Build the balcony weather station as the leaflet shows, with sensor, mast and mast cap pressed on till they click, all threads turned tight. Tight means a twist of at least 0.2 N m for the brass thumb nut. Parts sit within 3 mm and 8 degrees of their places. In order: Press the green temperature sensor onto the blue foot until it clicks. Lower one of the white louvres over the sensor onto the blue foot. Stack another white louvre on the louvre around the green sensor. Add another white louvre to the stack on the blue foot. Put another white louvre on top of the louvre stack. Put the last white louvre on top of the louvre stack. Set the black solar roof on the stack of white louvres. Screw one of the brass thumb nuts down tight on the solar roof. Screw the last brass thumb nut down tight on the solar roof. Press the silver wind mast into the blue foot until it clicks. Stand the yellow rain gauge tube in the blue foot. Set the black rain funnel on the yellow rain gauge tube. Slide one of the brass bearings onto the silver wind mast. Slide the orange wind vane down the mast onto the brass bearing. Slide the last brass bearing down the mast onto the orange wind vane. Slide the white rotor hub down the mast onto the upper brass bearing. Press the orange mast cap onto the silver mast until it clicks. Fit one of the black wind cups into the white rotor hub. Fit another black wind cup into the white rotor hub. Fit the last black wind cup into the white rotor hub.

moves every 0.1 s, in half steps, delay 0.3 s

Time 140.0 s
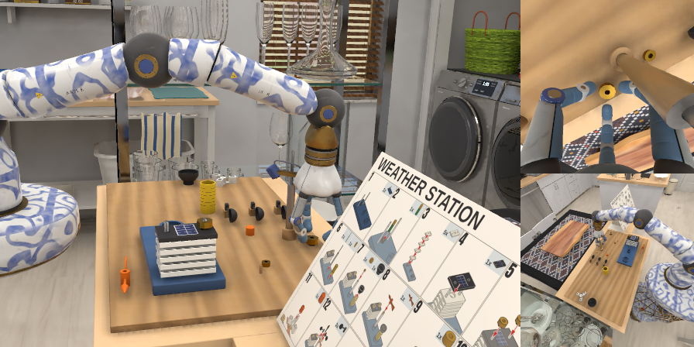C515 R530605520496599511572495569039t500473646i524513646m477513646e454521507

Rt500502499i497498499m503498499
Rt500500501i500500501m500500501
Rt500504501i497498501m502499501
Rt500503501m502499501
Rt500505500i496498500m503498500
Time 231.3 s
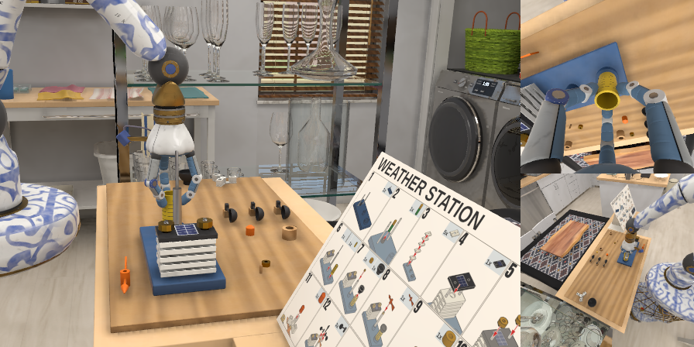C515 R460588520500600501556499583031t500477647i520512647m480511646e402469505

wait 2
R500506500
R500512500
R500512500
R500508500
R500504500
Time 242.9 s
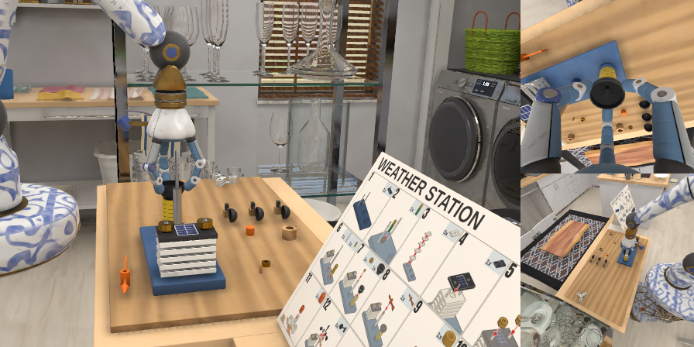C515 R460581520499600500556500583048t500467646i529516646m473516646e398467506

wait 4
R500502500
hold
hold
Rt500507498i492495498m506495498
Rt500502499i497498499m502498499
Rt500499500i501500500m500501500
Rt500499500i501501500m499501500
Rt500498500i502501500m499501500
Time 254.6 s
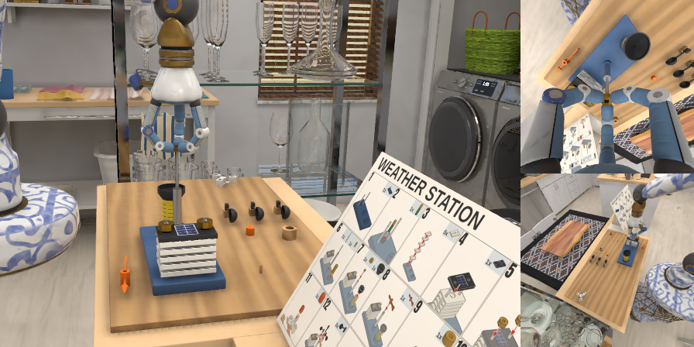C515 R466561500499600501585501553011t500486632i512507632m489506632e392465504

R500516500i495495496
R500534500
R500546500
R500548500
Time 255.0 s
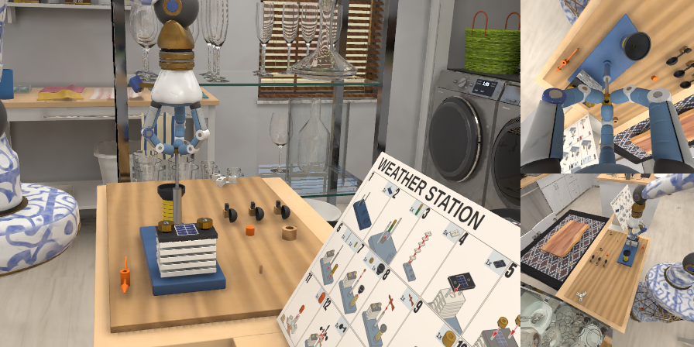C515 R466562500499600501585500552011t500486632i512507632m489506632e392466504

R500548500
R500544500
R500532500
R500518500
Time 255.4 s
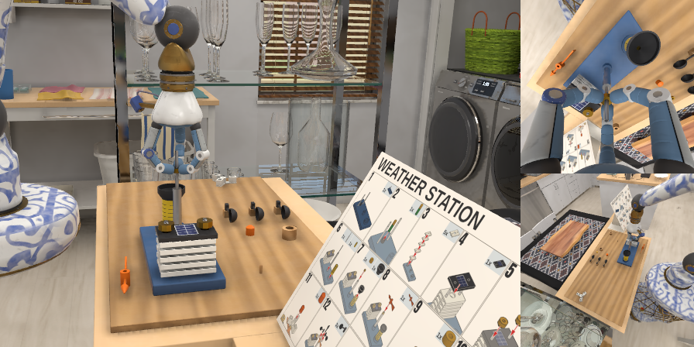C515 R466571500499600501585501552011t500486632i512506632m489506632e396467503

R500508500
Rt500505497i495496497m504495497
hold
hold
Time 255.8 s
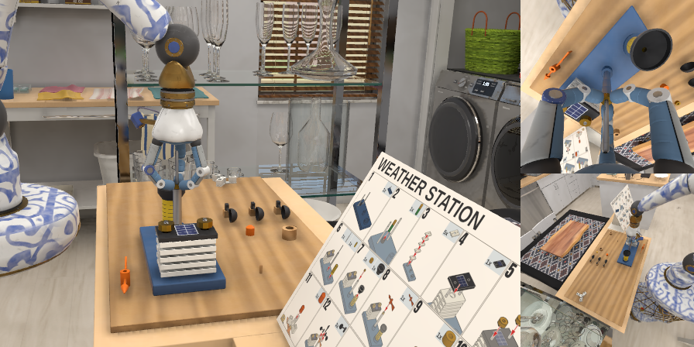C515 R466578500499600501585501552011t500486632i512506632m489506632e400468502

Rt500502498i497498498m502498498
Rt500500499i500500499m501500500
Rt500499500i501500500m500501500
Rt500499500i502501500m499501500
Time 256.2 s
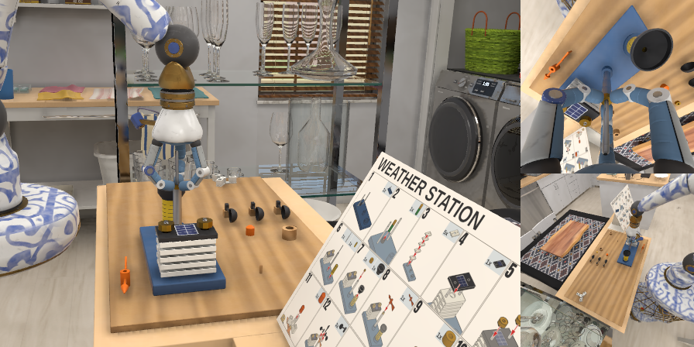C515 R466578500499600501585501552011t500485632i512506632m489506632e400468502

Rt500498500i502501500m498501500
Rt500497500i502501500m497502500
Rt500495500i504503500m494503500
Rm495503500
Ri503502501
Rt500500501
hold
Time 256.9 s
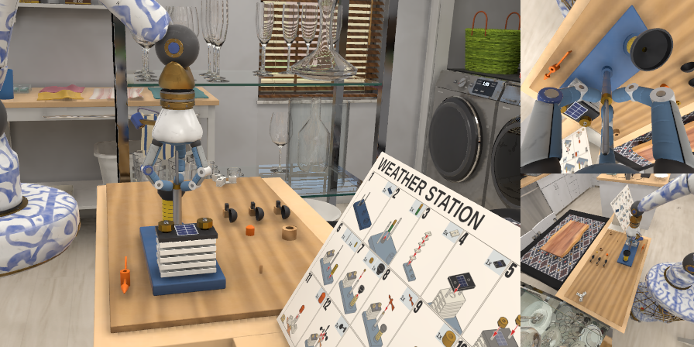C515 R466578500499600501585501552019t500481632i515508632m485508632e400468502

hold
R500474500i500501500
R500446500
R497424499
R499414498
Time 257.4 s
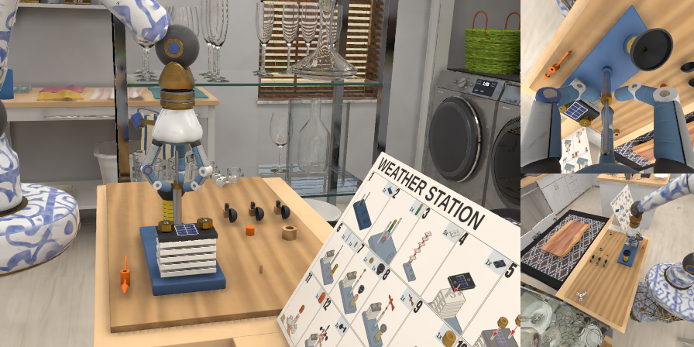C515 R466578500499600501585501552025t500479633i518510633m482510632e400468502

R495426493501502502500
R490450485501506502500t500498500i502501500m498501501
R476486458500514500500
R461520432500522500500
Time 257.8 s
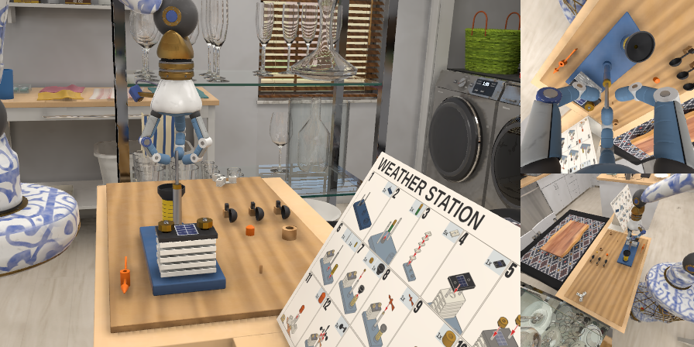C515 R466563500499600501585500553026t500479633i518511633m482510632e392466504

R453554418500528500500m499501500
R452576416500528500500
R456594426500526500500
R462604434498522501500
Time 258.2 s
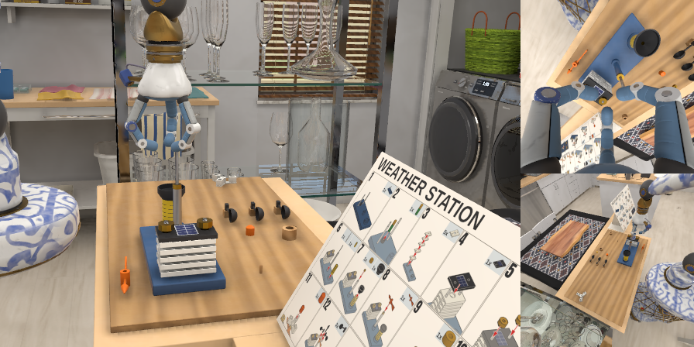C515 R461559492499600502590500544029t500478633i519512633m480511633e387465504

R470610450498516501500
R482610466499510498500
R489594481499506498500e554524458
R495570493
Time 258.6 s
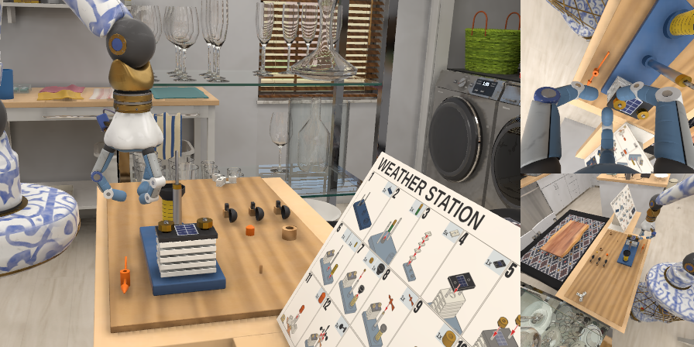C515 R452578475499600502597500525030t500477633i520512633m480512633e392466499

R499542498
R500524500
R500510500
R500504500
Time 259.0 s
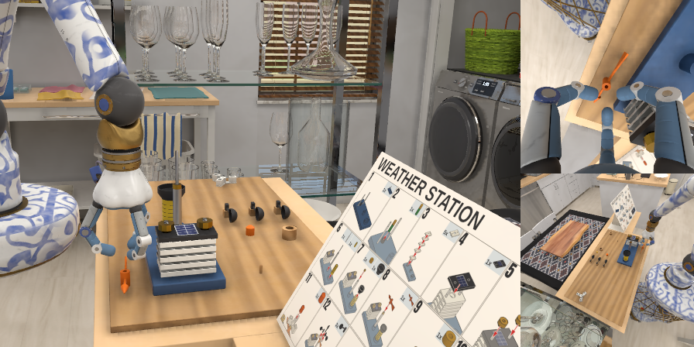C515 R449598470499600502598500520030t500477633i520512633m480512633e403471490

R501502502
hold
hold
hold
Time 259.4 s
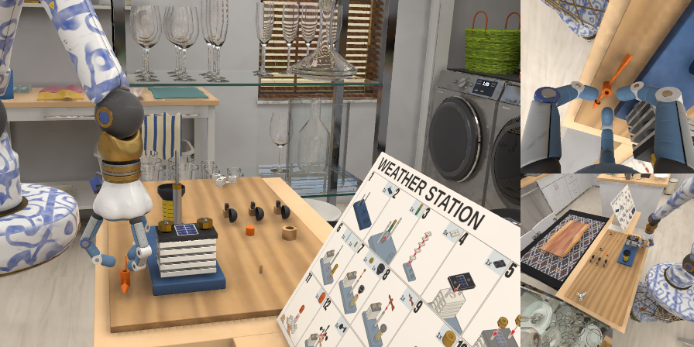C515 R449602470500600502598500520030t500477633i520512633m480512633e406472489

R499514498500502500500t500502499i498499499m502499499
R499526498497502499500t500504498i496497497m505497497
R500526500t500501499i499499499m501499499
R501516502t500502499i497498499m503498499
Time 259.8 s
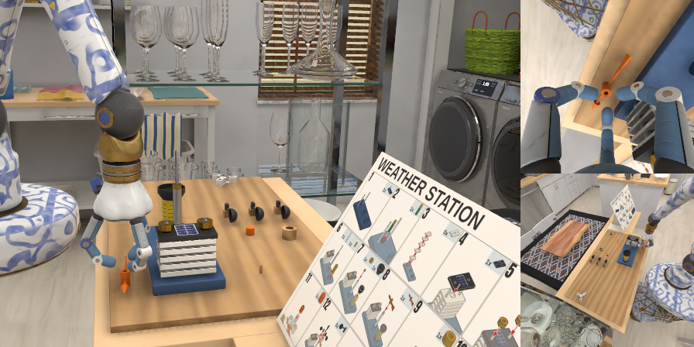C515 R449602470500600502598500520030t500477633i520512633m480512633e406472489

R500508500t500499501i501501502m499501502
hold
hold
Rt500502500i498499500m502499500
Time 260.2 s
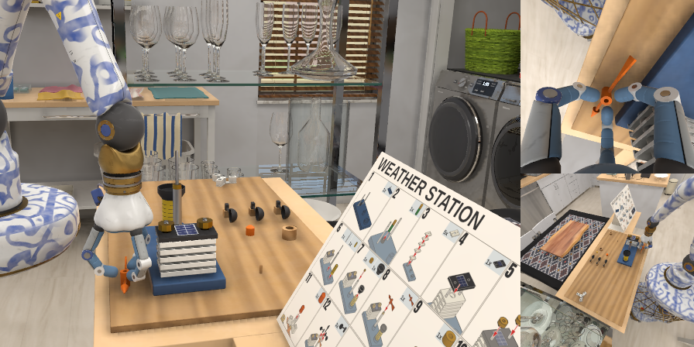C515 R449607470500600501598500519023t500480631i517510631m483510631e410474488

Rt500505500i496497500m504497500
Ri496497500m504497500
Rt500504500i496497500m504497500
Rt500504500i495498500m505497500
Ri495498500
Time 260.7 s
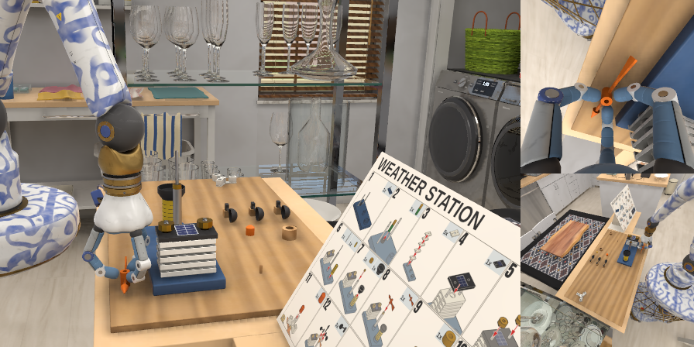C515 R449607470500600500598500519020t500483632i515509633m485509633e410474488

Rt500498500i499500500m502499500
Rt500501498i497498497m503499497
Rt500504497i495497495m505497495
Rt500506496i493496494m507496494
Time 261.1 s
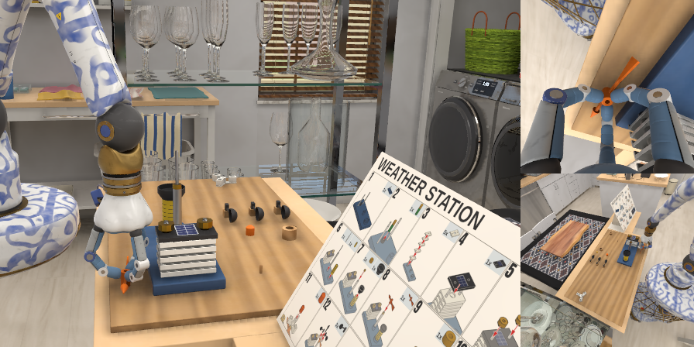C515 R449607470500600500598500519012t500485633i512507633m488507633e410474488

Ri493496496m506497496
Rt500504498
hold
hold
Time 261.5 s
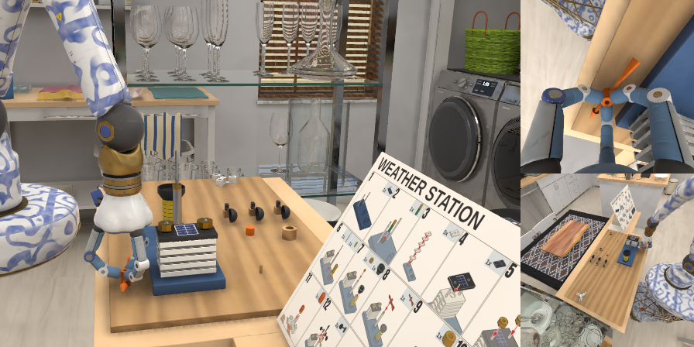C515 R449607470500600500598500519011t500486631i512506632m489506632e410474488

R500482500
R499460503
R505430511
R513404523500498500500
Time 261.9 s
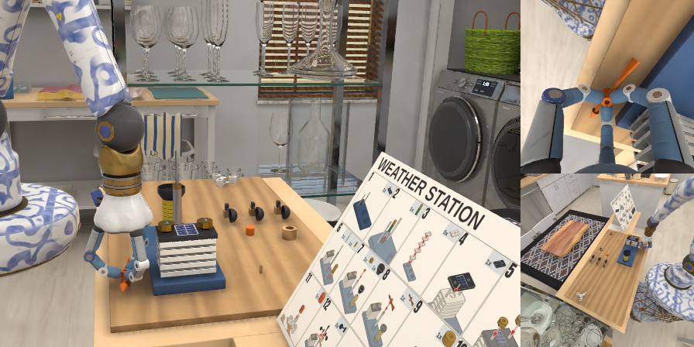C515 R449607470500600501598500519011t500486632i512506632m489506632e410474488

R519390535500496500500
R526386545501496502500
R531390552501494502500
R534392557500492500500
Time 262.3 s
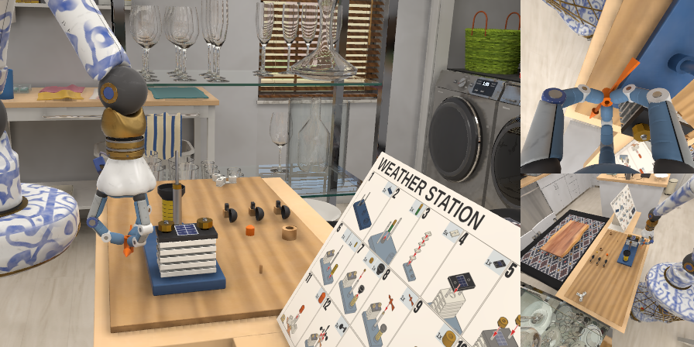C515 R451590474500600500598499521011t500486632i512506632m489506632e400469494

R536394563500492500500
R537398564501492502500
R538412562501492502500
R533432555500494500500
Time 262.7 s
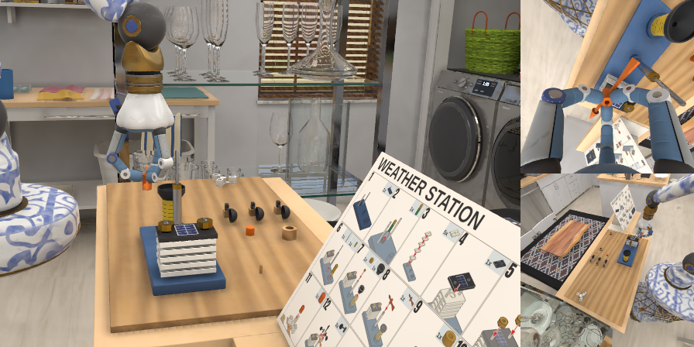C515 R457566485501600500597499525011t500486632i512506632m489506632e388465502

R526464541500496500500
R517490527502496499500
R509506513
R503510505
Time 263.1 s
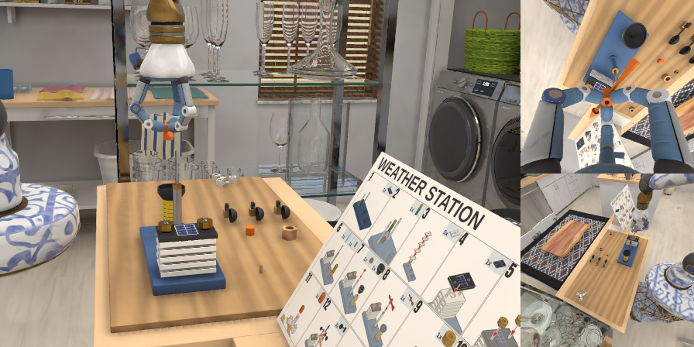C515 R464549497500600499595500530011t500486632i512506632m489506632e385464505

R500510500
hold
hold
R500500500
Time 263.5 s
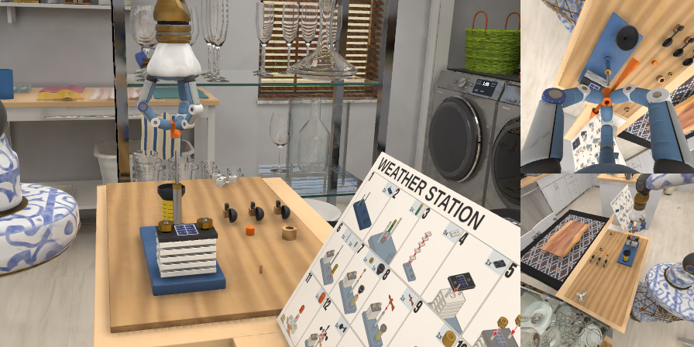C515 R466551500501600500595499532011t500486632i512506632m489506632e387465505

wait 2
R503508501503498501500i494495495m506498497
R503518501506498501500
R503522501506498501500
R503520501504498499500
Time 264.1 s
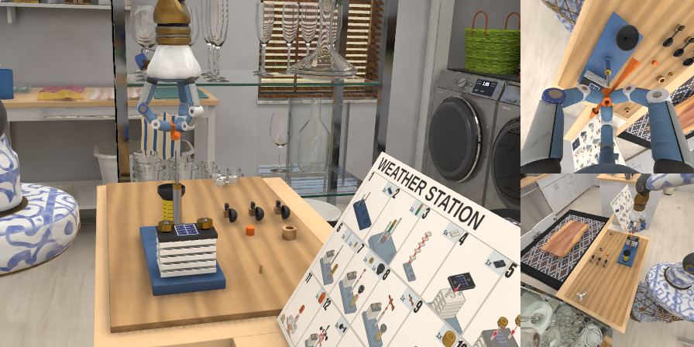C515 R466551500501600500595499532011t500486632i512506632m489506632e387465505

R502516499503498501500
R502512499
R500508500
R500504500
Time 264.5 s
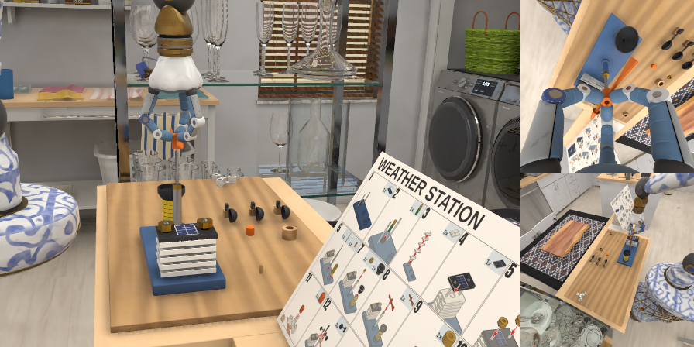C515 R466556500500600504594498533011t500486632i512506632m489506632e389465504

hold
hold
hold
R500522500
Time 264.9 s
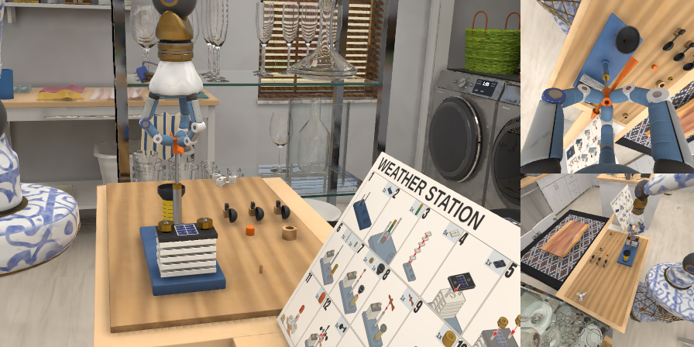C515 R466557500500600504594499533011t500486632i512506632m489506632e390465504

R500544500
R500556500
R500556500t500505497i494497496m505497497
R500542500
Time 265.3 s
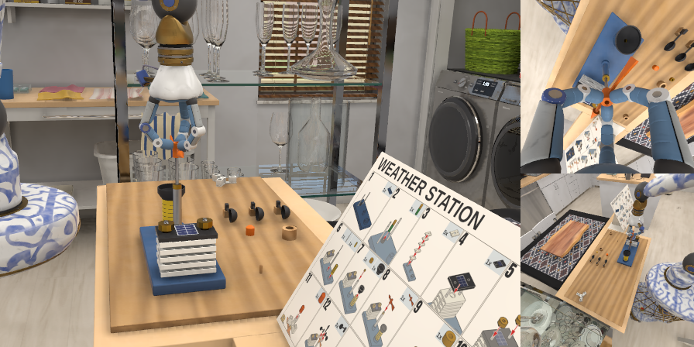C515 R466561500500600504594499533011t500486632i512506632m489506632e391465504

R500526500
R500512500
hold
hold
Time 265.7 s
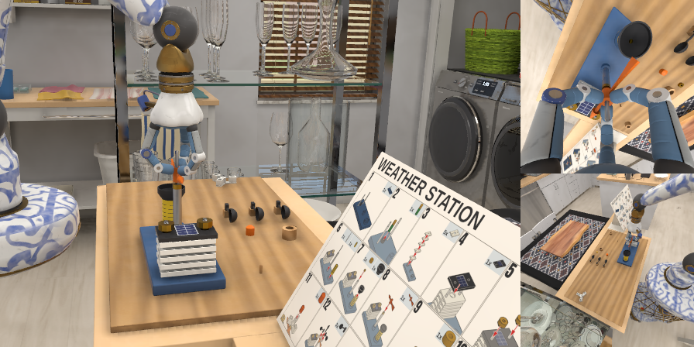C515 R466571500500600504594499533011t500486632i512506632m489506632e396467502

Rt500502499i497498498m503499499
Rt500500501i499500500m501500500
Rt500499500i501500500m499500500
Rt500498500i501501500m498501500
Rt500498499i502501500m498501500
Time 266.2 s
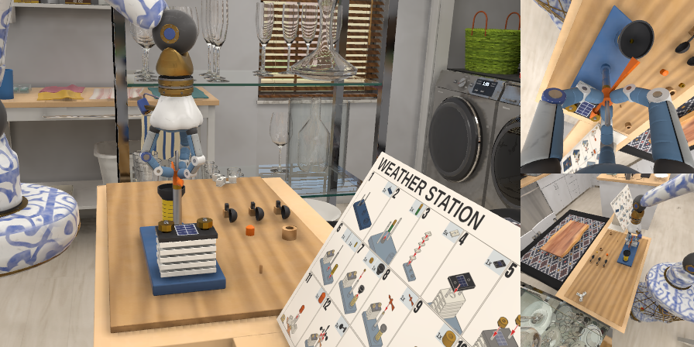C515 R466572500500600504594499533011t500486632i512506632m489506632e396467502

Rt500497500i502502500m497502500
Rt500495500i506504500m494504501
Rt500497500m493505501
Ri506504501m493505502
Rt500499501i501501501m498502501
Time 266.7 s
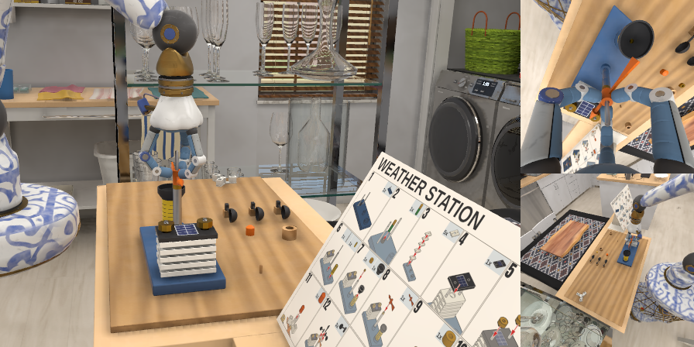C515 R466572500500600504594499533017t500482632i514508632m487507631e396467502

Rm501500500
hold
hold
R500474500
R500446500
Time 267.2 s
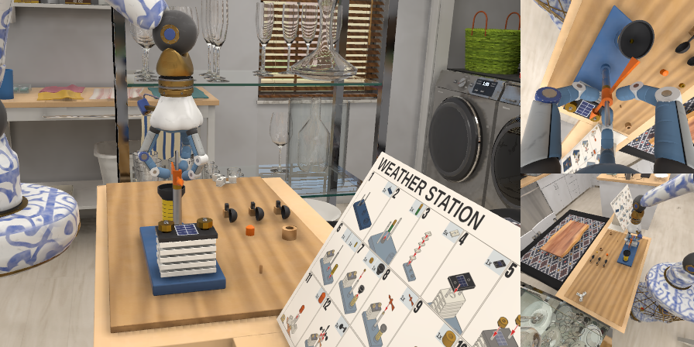C515 R466572500500600504594499533028t500479633i519511633m481511633e396467502

R498430501
R504432502t500498500i501501500m498501500
R523456516500502500500
R546488531500504500500
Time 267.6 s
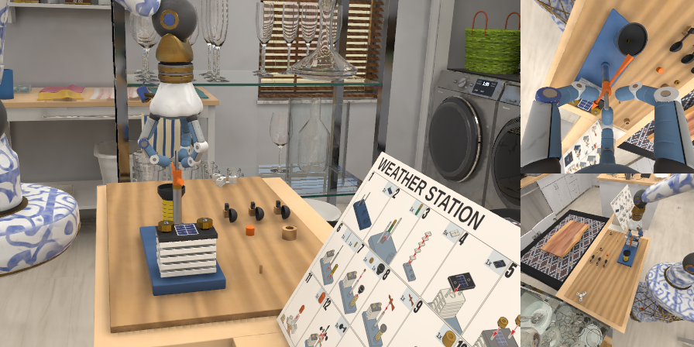C515 R466564500500600504594498533027t500479633i519511633m482511633e393466503

R570522549498508501500
R588546561498510501500
R595562568499510498500
R595568568499510498500e607552507
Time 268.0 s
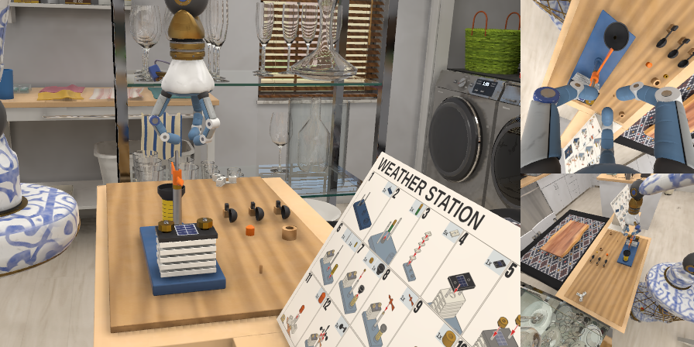C515 R473557505500600504595499531030t500477633i519511633m480512633e394466504

R594572566499510498500
R590576564499510498500
R588580564499508498500
R586582562499508496500
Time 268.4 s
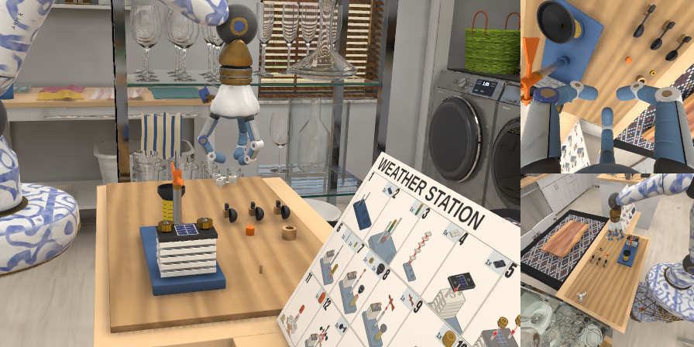C515 R493571519498600502597501524030t500477633i520512633m480512633e416475505

R581588558499508496500
R572586552501508497500
R553576539501506497500
R532562522
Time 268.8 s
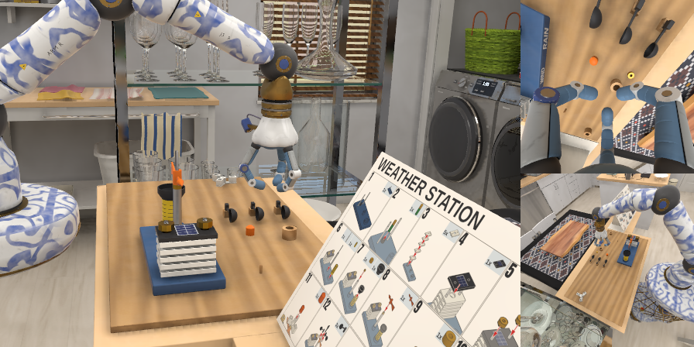C515 R512588532498600501598502517030t500477633i520512633m480512633e437492511

R513542508
R506524501
R502512499
hold
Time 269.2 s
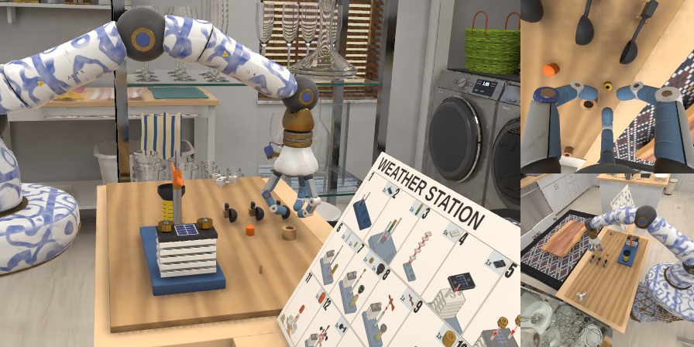C515 R521603540498600501599502514030t500477633i520512633m480512633e448510518

hold
R500500500
hold
hold
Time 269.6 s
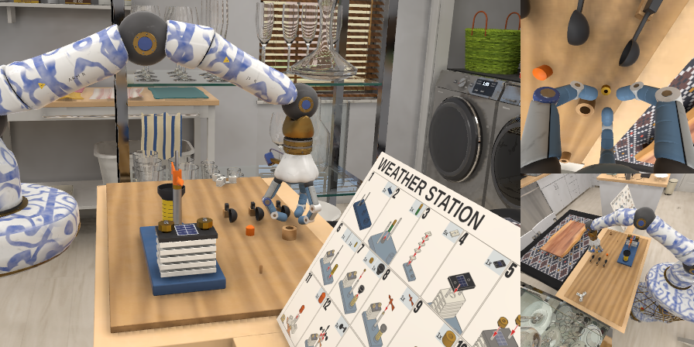C515 R521606539499600501599501514030t500477633i520512633m480512633e449512518

R499516498t500502500i499499500m502499500
R496530498500502500500t500503498i497498498m503498498
R497528499t500502500i499499500m502499500
R500518500t500502499i498499499m502499499
R500510500t500503499i496498498m504498498
Rt500500501i500500501m500500501
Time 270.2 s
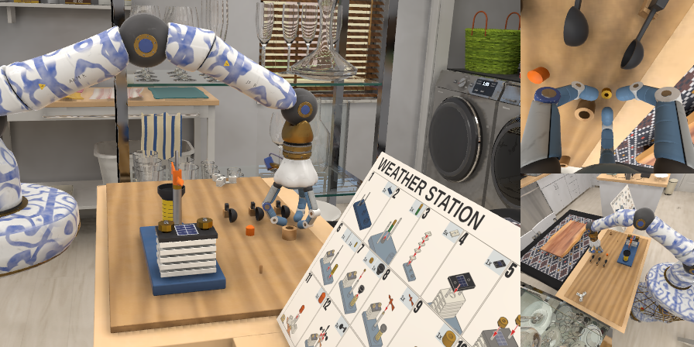C515 R521609539499600501599501513028t500478633i519511633m481511632e450513518

Rt500499501i501501501
Rt500501501i499499502m500499502
Rt500504500i496498500m504498500
Rt500505500m504497500
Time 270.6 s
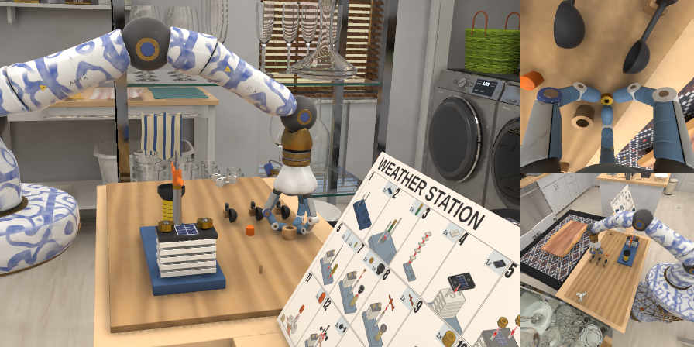C515 R521612539499600501599501513023t500480632i517510632m483510632e450514518

Rt500505500i495497500m505497500
Rt500504500i496497500m504498500
Rt500504500i496497500m504498500
Rt500500499i498499498m502499498
Rt500502497i496497496m504497496
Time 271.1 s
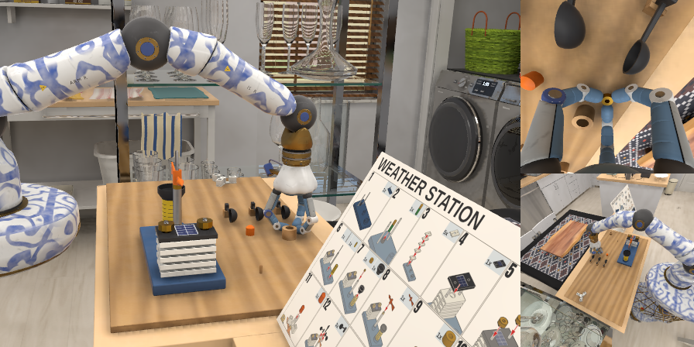C515 R521612539499600501599501513015t500485633i513508632m487508633e450514518

Rt500504496i493496494m507496494
hold
Rm506497496
Rm506497497
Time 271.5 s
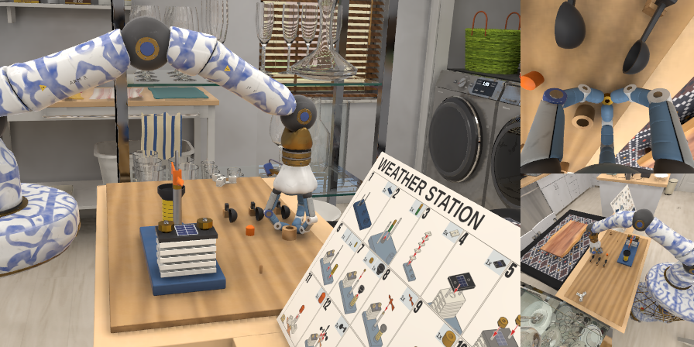C515 R521612539499600501599501513012t500486632i512507632m488507632e450514518

Ri494496496
hold
hold
R498480497
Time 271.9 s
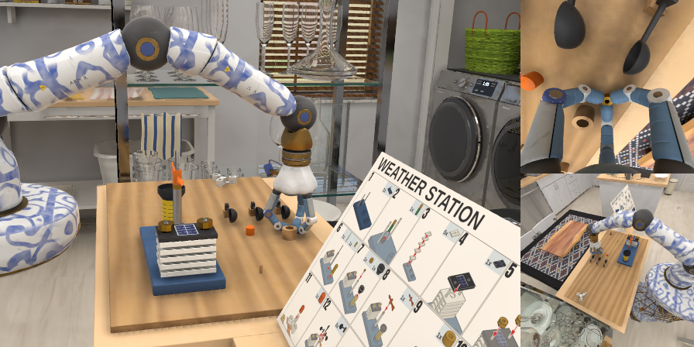C515 R521612539499600501599501513011t500486632i512507632m488506631e450514518

R491456494
R472430480500496500500
R450412466500494500500
R434402453500494500500
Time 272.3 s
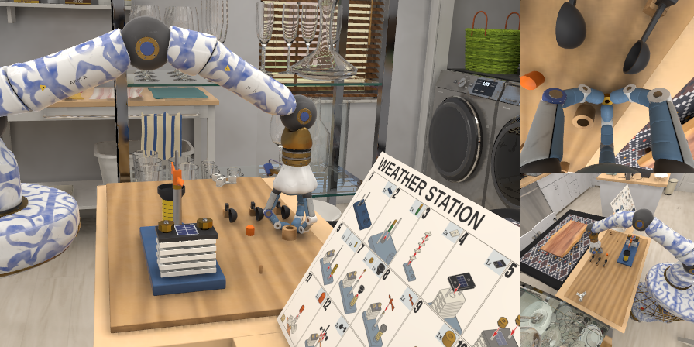C515 R521610539499600501599501513011t500486632i512506632m489506632e450513518

R424402446499492503500
R417406443499492503500
R416410441499492503500
R415412440499490503500
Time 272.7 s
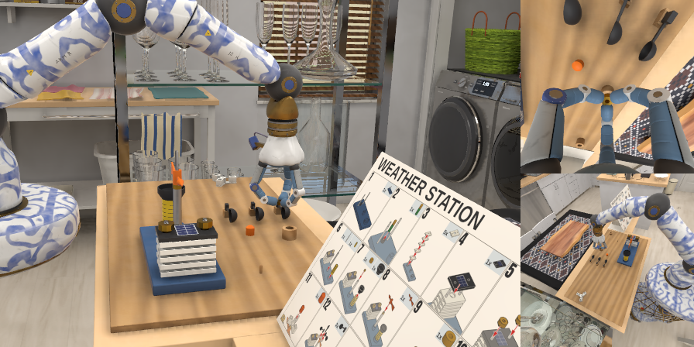C515 R512593533500600501599499517011t500486632i512506632m489506632e439495513

R412414439499490503500
R409416439501490504500
R409420439501490504500
R412430439499492503500
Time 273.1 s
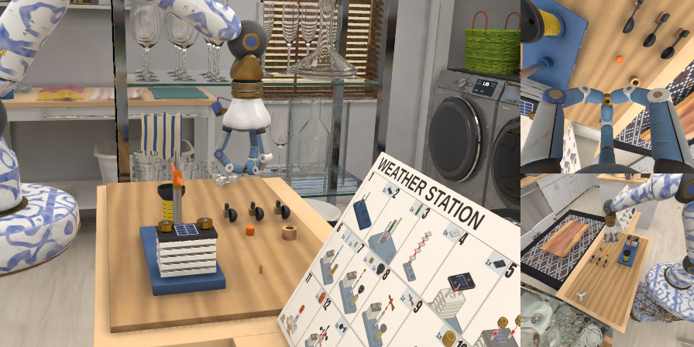C515 R494573520501600501597499523011t500486632i512506632m489506632e420477506

R417444443499492503500
R439474457
R461500471498496504500
R483512485
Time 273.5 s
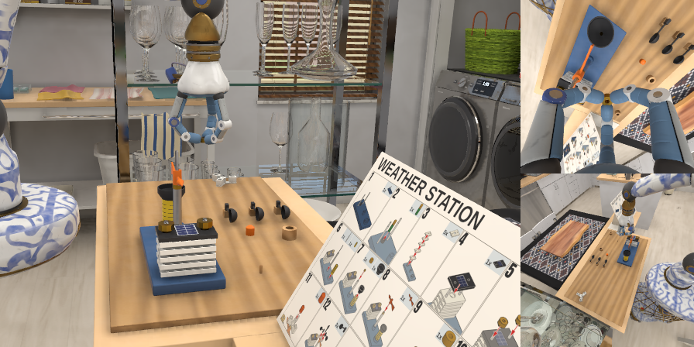C515 R475556507501600502595499530011t500486632i512506632m489506632e397467504

R494514495499498503500
R499512498
hold
R500502500
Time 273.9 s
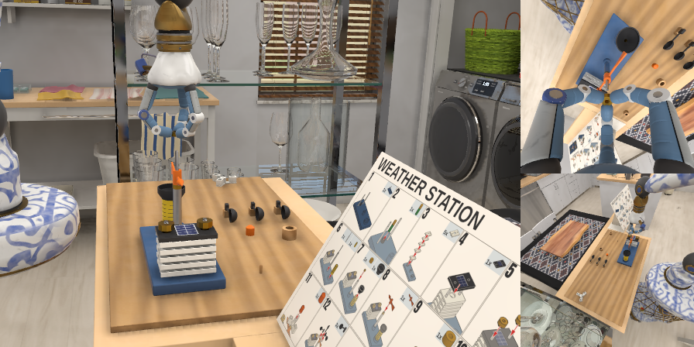C515 R466554500500600501594500533011t500486632i512506632m489506632e388465505

hold
hold
hold
R503508501
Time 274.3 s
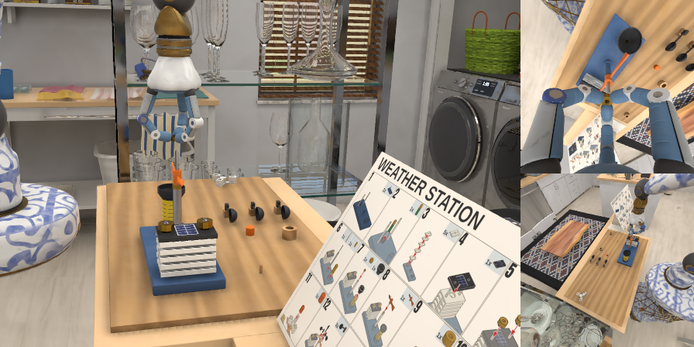C515 R465556500499600501594500534011t500486632i512506632m489506632e389465504

R504516499
R504518499
R503516501
R501514502
R500510500
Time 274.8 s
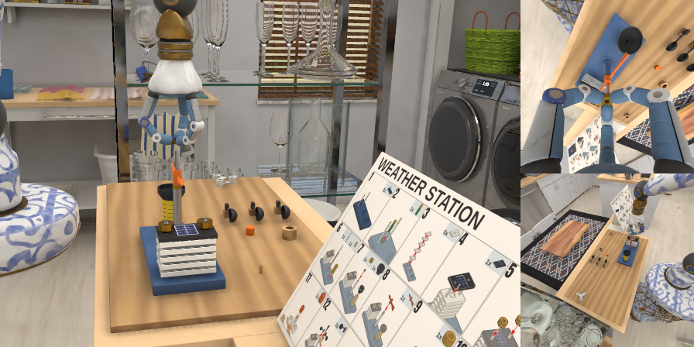C515 R466558500499600501594501534011t500486632i512506632m489506632e390465504

R500506500
R500504500
hold
hold
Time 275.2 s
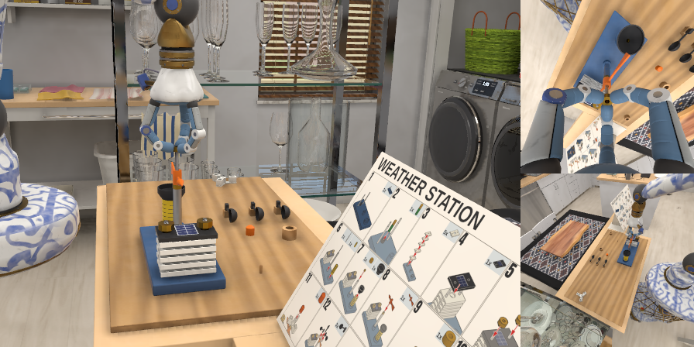C515 R466561500499600501594501534011t500486632i512506632m489506632e392466504

hold
R500522500
R500540500
R502538499
